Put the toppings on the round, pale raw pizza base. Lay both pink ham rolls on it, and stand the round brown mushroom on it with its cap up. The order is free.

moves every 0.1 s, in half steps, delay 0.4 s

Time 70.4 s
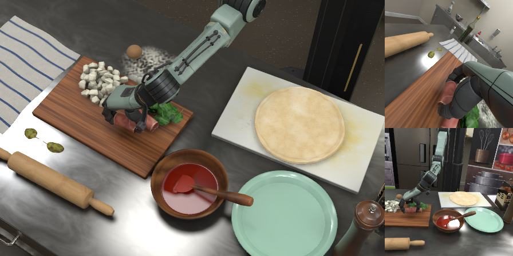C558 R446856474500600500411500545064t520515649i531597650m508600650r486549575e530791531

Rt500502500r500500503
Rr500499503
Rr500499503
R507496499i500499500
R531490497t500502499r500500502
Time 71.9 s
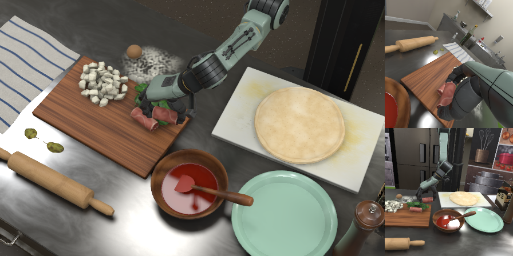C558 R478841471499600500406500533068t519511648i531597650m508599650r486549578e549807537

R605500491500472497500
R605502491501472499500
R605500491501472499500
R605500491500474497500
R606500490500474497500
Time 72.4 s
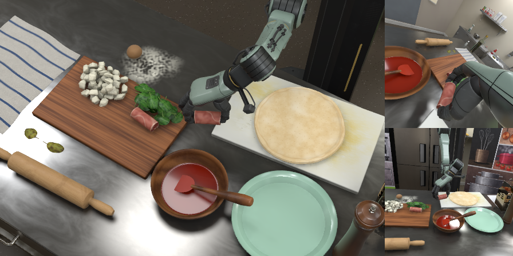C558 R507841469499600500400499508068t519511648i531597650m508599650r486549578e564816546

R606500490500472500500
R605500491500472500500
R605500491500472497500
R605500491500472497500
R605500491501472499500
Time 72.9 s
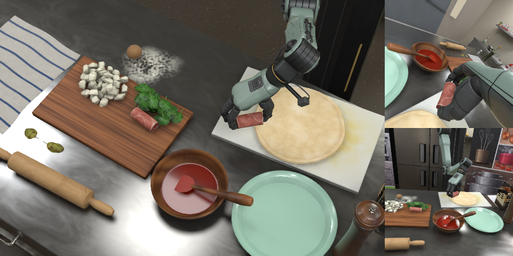C558 R532841467500600500401500485068t519511648i531597650m508599650r486549578e575821553

R605502491501472499500
R602510491500474497500
R593524491500476497500
R562554494500482497500
R531576497
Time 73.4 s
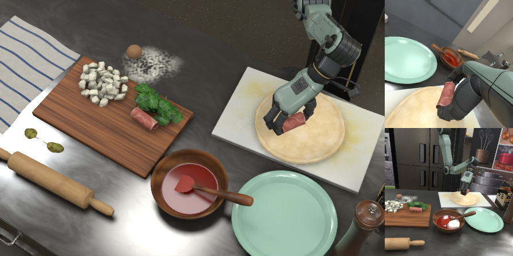C558 R564841464499600500410499457068t519511648i531597650m508599650r486549578e584823558

R510570499499498499500
R500552500
R499538501
R499526501
R499512501
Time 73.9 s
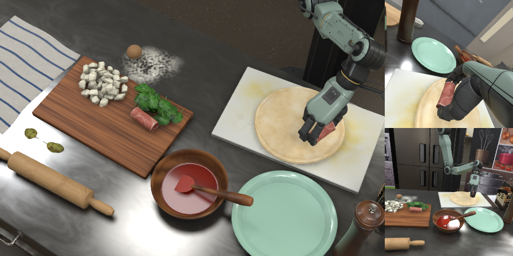C558 R585851462500600500419500441068t519511648i531597650m508599650r486549578e588824562

hold
hold
R500500500i499500500m500499499r500500501
Rt500499501i499504501m500503500
R500498500t500493500i500511500m500509500r500500501
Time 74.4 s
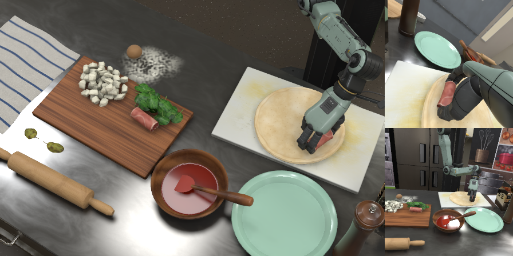C558 R585861462500600500419500441068t519511648i531597650m508599650r486549578e587825565

R500494500t500490500i500513500m500512500r500500501
R500476500t500491500
R497452500i500505500
R490426501500502500500
R476414504500506500500
R445428507503514500500
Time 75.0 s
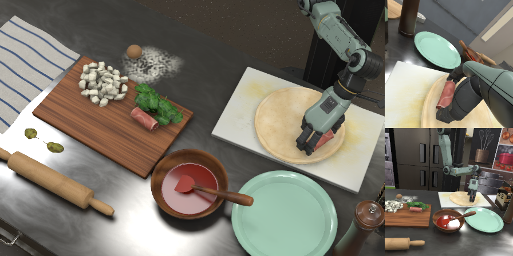C558 R585860462500600500419500441088t519503649i531610650m508610650r486549579e587825565

R415452511503522500500
R398476514500528500500
R391494516500530500500
R391500516501530501500
R393500517501528501500
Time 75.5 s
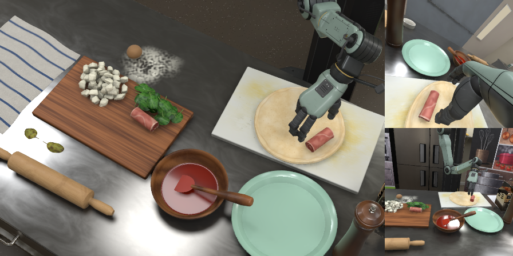C558 R576841464500600500415500447094t519499649i531613650m508612650r486549580e587823560

R394500516500528503500
R391500516500530503500
R391500516501530501500
R391500516501530501500
R393500514500528503500
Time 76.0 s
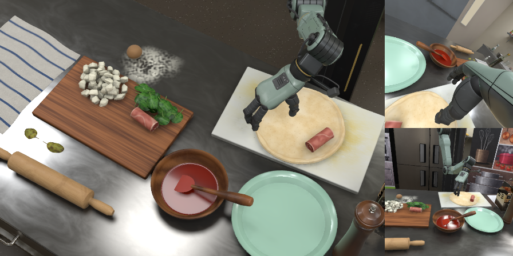C558 R547839468501600500404501472094t519499649i531613650m508612650r486549580e579822557

R394500516500528503500
R393498517500530503500
R391500516499530501500
R391500516499528501500
R391498516500528503500
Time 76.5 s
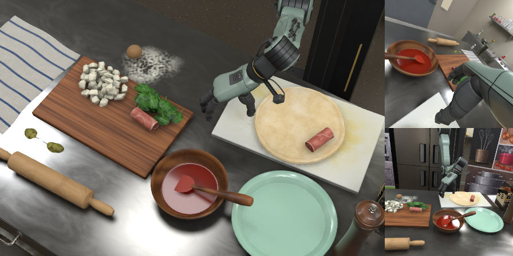C558 R517840472501600500400501500094t519499649i531613650m508612650r486549580e570820552

R393498514500530503500
R393500514500530503500
R393500514500528503500
R397498516500526503500
R414498513500524500500
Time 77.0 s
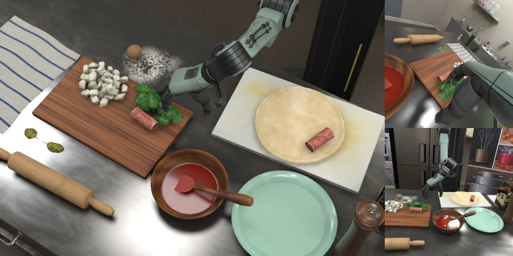C558 R490839476501600500403501524094t519499649i531613650m508612650r486549580e556814545

R434500510499518501500
R465500504500510503500
R490498501
hold
hold
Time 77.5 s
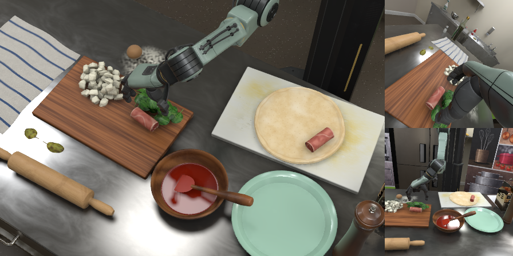C558 R460839481501600500414501550094t519499649i531613650m508612650r486549580e540802537

hold
hold
R500522500
R500544500
R500558500
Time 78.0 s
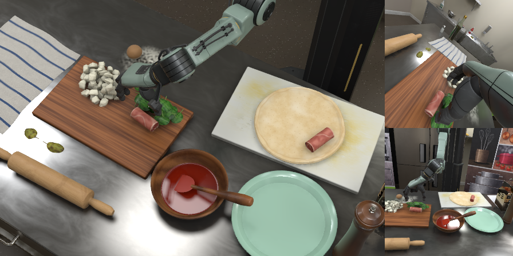C558 R458839481500600500415500553094t519499649i531613650m508612650r486549580e537799535

R500560500
R500556500
R500548500
R501542501
R501536501
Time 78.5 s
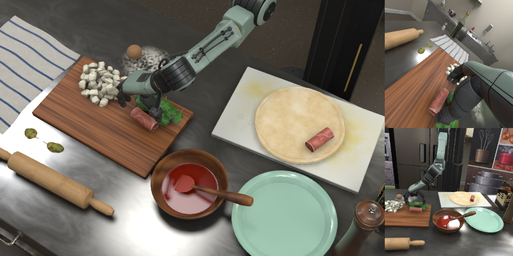C558 R458849481500600500415500553094t519499649i531613650m508612650r486549580e538800536

R500522500
hold
hold
hold
Rm500498500
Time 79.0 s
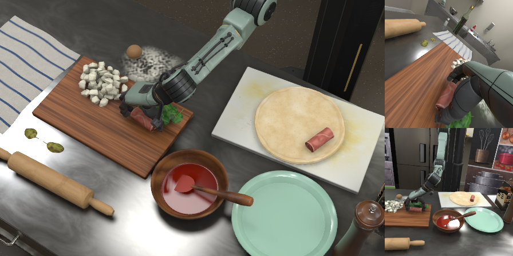C558 R458861481500600500415500553094t519499649i531613650m508612650r486549580e538801537

R500502500t500504500i500497500m500495500
Rt500507500i500493500m500492500
Rt500510500i500490500m500490500
Rt500510500i500490500m500495500
Rt500503500i500497500m500495500
Rt500503500i500497500
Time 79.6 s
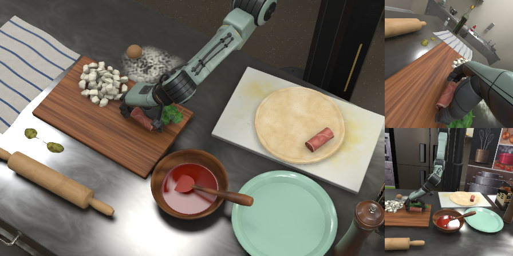C558 R458862481500600500415500553089t519501649i531611650m508609650r486549580e538801537

Rt500503500
hold
R500498500t500504500
R500486500t500501500m501499500
R499470499t500504500i500498500m500497500r500500499
R499452496t500509500i500496500m500495499r500500496
R500440494t500510500i499495500m500494499
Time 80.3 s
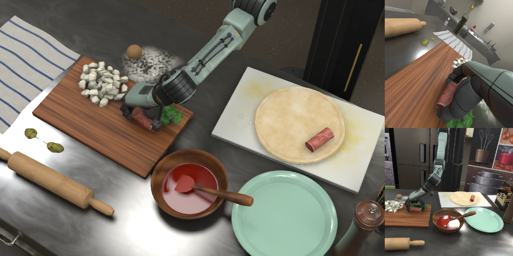C558 R458862481500600500415500553072t520509649i531600650m508601650r486549580e538801537

R510442496t500510499i499495499m500493499r500500496
R518452499t500509499i500495499m500493499r500500497
R513472501t500507499r500500497
R504490501t500505500r500501497
Rt500503500m500495500r500501497
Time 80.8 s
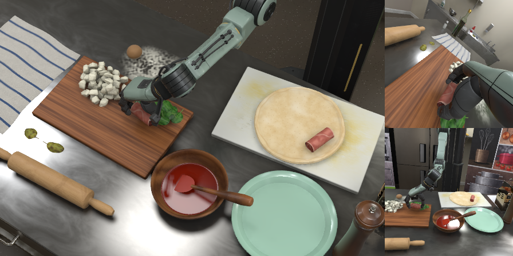C558 R457854480500600500415500553068t520512649i531598650m508600650r486549577e538800536

Rt499502500i500499500r500501499
Rm500496500r500500501
Rt500502500r500500503
R513496501i499500500m500497499r500499504
R540488503500498500500
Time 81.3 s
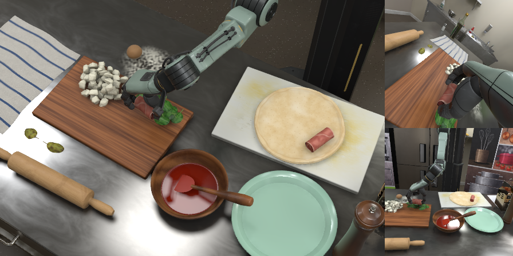C558 R460845480500600500415500553062t520515649i531594650m508598650r486549572e539801536

R568482503500494500500r500499503
R588480503500488500500t499503500
R599484506500482500500r500500502
R600490507501474499500
R599494506501468499500t500503500r500500501
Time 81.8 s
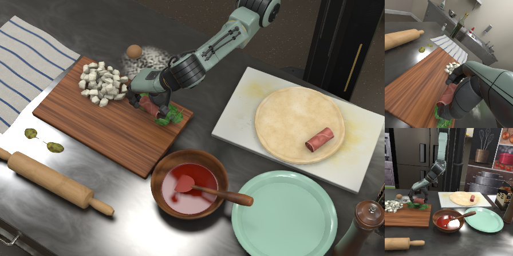C558 R466844480500600500414500552064t520512649i530594650m508597650r486549575e541803537

R593498506501466499500
R591500506501464499500
R588500506501464499500
R588500506500464497500i501500500r500500501
R589502504500464497500
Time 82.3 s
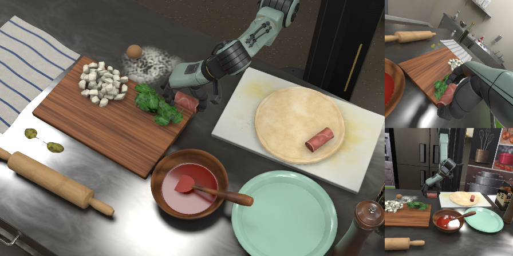C558 R492840481499600500405499531065t520512649i530595650m508597650r486549578e557815547

R589502504501466499500
R586500504501466499500
R586500504500464497500
R589500504500464497500
R588500506500464500500
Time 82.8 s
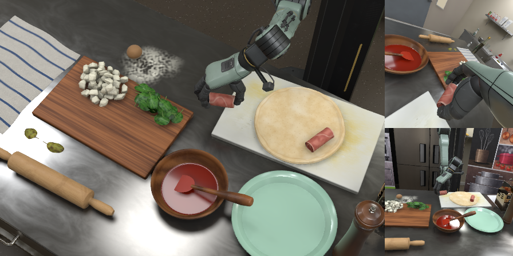C558 R517841483499600500400499497065t520511649i531595650m508597650r486548579e569823560

R588500506499464499500
R588504503500464497500
R586514504501466499500
R574534503500470497500
R545564503500482497500
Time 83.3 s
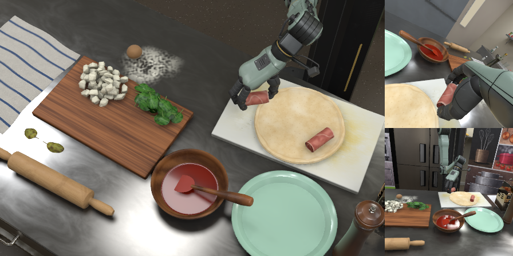C558 R541841484499600500407499464065t520511649i531595650m508597650r486548579e577827572

R521576501500492497500
R506566500
R499548499
R499534501
R500520500
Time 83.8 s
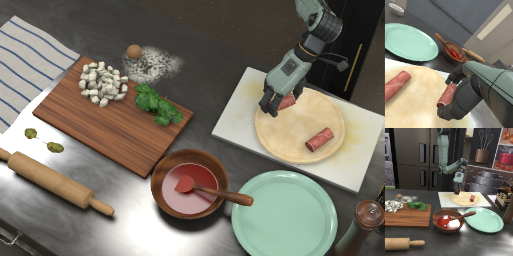C558 R559851485499600501419500442065t520511649i531595650m508597650r486548579e581828584

R500510500
hold
hold
R500500500m500498500
Rt500503500i499500500m500499500
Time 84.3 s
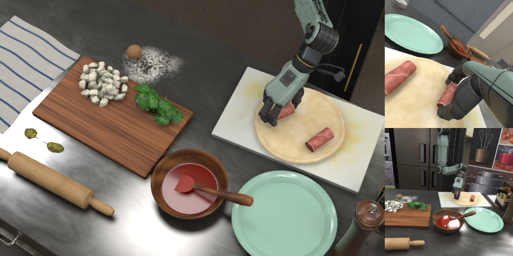C558 R559861485500600500419500441065t520511649i531595650m508597650r486548579e581829589

R500498500t500499500i500505500m500503500
Rt500494500i500511500m500509500r500500501
R500498500t500493500i500512500m500510500
R500488500t500494500m500508500
R500466500m500503500
R496442501t500499500
R487420507
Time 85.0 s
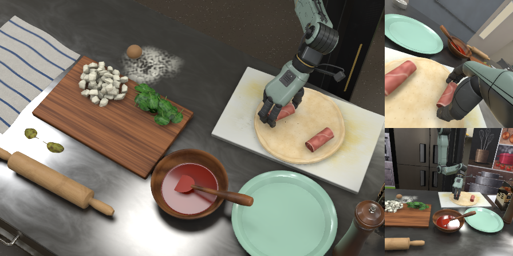C558 R559861485500600500419500441076t520508649i531603650m508604650r486548579e581829589

R467418518500498500500
R438440534501496501500
R417466547501496501500
R407486554500496500500
R407498554500496500500
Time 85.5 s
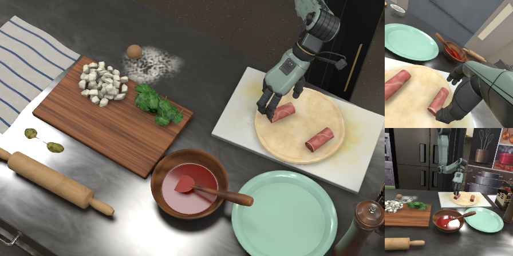C558 R558849486500600500419500441086t520503649i531608650m508609650r486548580e580829585

R408504552501496501500
R410504551501496501500
R410502551500496503500
R410502551500496503500
R408502550500496503500
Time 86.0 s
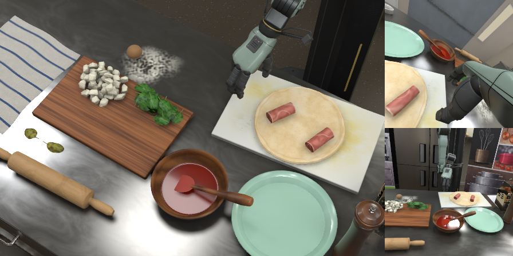C558 R534840499501600500422500437086t520503649i531608650m508609650r486548580e579829589

R407502551501496501500
R407504551501496501500
R405502552501496501500
R405502555500496503500
R405502555500496503500
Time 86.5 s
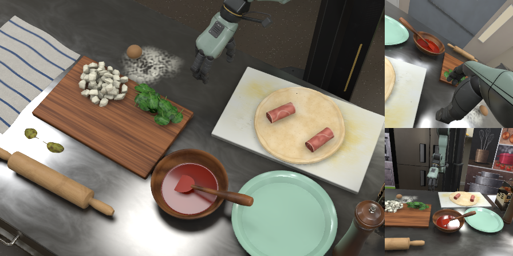C558 R509841513501600500425500434086t520503649i531608650m508609650r486548580e579829591

R405502552501496501500
R405502552501496501500
R404502554501496501500
R405502552500496500500
R407502554500496500500
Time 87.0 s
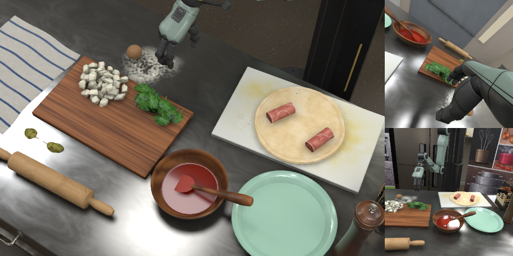C558 R485841527500600500428500431086t520503649i531608650m508609650r486548580e569828586

R411502552500496503500
R424500542500496503500
R443500531
R470500516
hold
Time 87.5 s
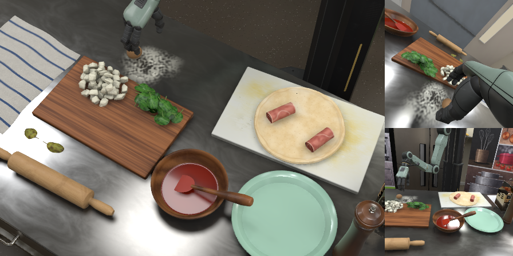C558 R457842543501600500432500427086t520503649i531608650m508609650r486548580e550824585

R503498500501500501500
hold
hold
R501524499t500501500i500497500m500498500
R500546497t500504500i500494500m500495500
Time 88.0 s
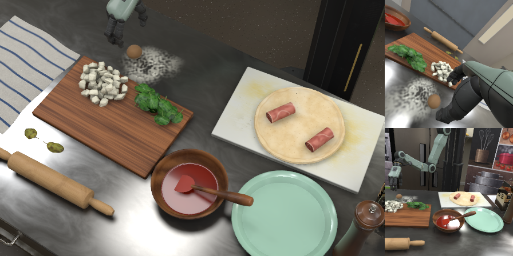C558 R446842548500600500433500426086t520503649i531608650m508609650r486548580e540820587

R501558499t500508500i500494500
R501560499t500504500i500494500m500495500
R501558499t500503500m500495500
R500550500t500503500
R500542500
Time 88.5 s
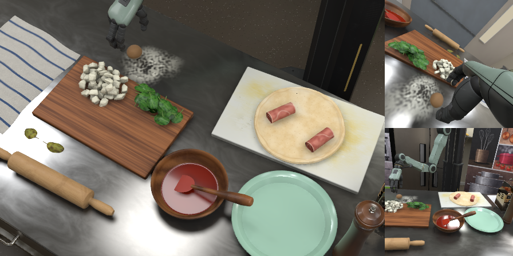C558 R447849548500600500433500426080t520506649i531604650m508605650r486548580e542821587

R500536500t500501500i500498500
R500522500t500504500i500496500m500497499r500500498
R500508500t500501500i500500501m500499500r500500501
Ri500501500r500500501
Rr500500501
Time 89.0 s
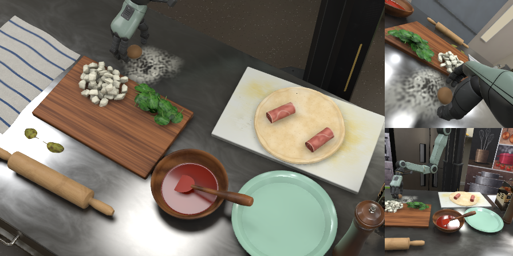C558 R447862548501600500433500426069t520512649i531600650m508600650r486548580e546823587

Rt500501500i500498500m500498500
Rt500505500i500495500m500495500
Rt500508500i500492500m500491500
Rt500510500i500490500m500490500
Rt500511500i500489500m500489500
Rt500510500i500495500m500495500
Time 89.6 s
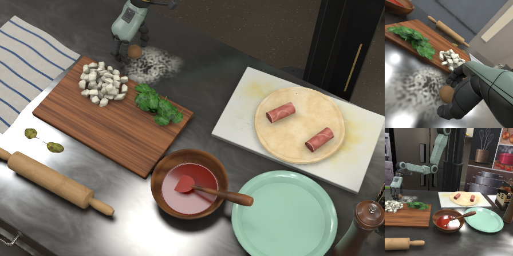C558 R447865548500600500433500426066t520513649i531598650m508598650r486548580e547823587

Rt500499500i500499500m500499500
Rt500503499i499498499m500499499r500500499
Rt500506498i499495499m500496498r500500496
Rt501510498m500496499
R500496500i500495499m500496499r500500496
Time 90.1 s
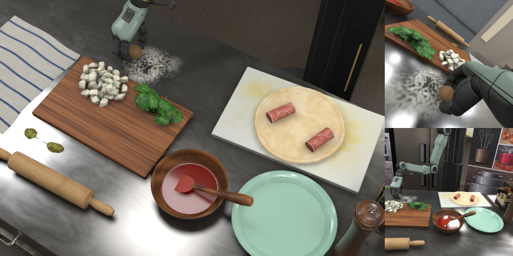C558 R447865548500600500433500426043t520524649i531587650m508586650r486548580e547823587

R500484500t501510498i500494499m500495499r500500497
R500470500r500500497
R503454500r500501497
R504442499t501509499r500501497
R510442493
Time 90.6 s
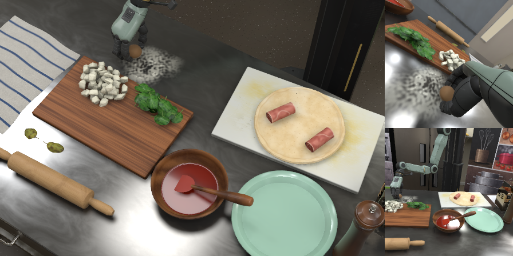C558 R447864548500600500433500426041t520525648i531585650m508585650r486549575e547823587

R516450490r500501497
R511472492
R503492497
Rr500501498
hold
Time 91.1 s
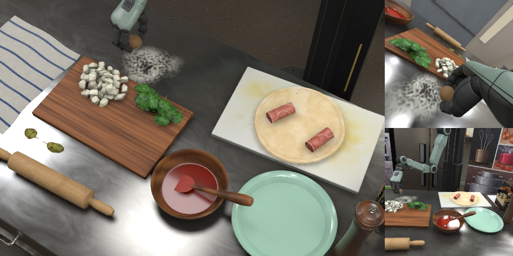C558 R448851547500600500433500426040t520525648i531585650m508584649r486550571e545822587

R504498499
R525486486
R551474472
R572470459
R585472452500498500500
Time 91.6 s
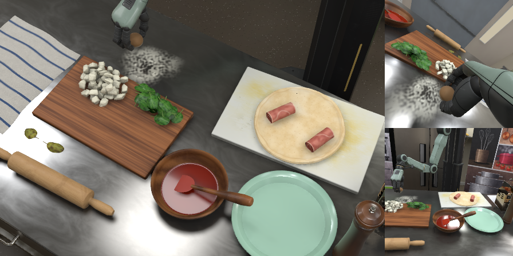C558 R449849546500600500433500426040t520525648i531585650m508584649r486551568e545822586

R590478446
R593488446500496497500
R593496446
R595500445499496499500
R595500445500496500500
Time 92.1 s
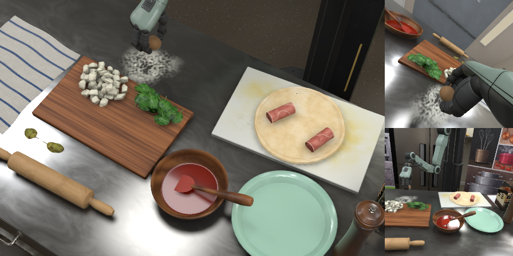C558 R466842537499600500433499425040t520525648i531585650m508584649r486551567e554825585

R593500446500496500500
R593500446499496499500
R593500446500496497500
R593500446500496497500
R593500446499496499500
